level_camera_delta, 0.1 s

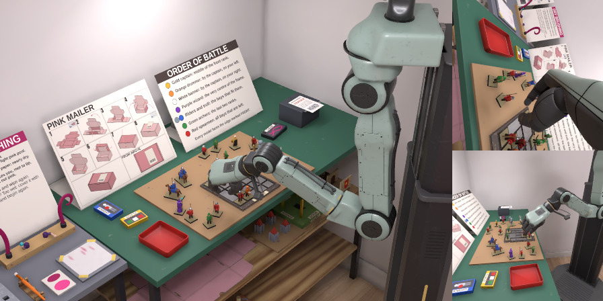R -18 1276 1708, 0 86 50, -99 -8 14, 9, tips 20 36 148, 21 76 150, 8 52 90, -13 48 80. Base. Camera 1370, -1 55 83, 100 1 0

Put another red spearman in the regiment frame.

R487501491506516500499t499500500i500500500m499500500r500500500 B500500500
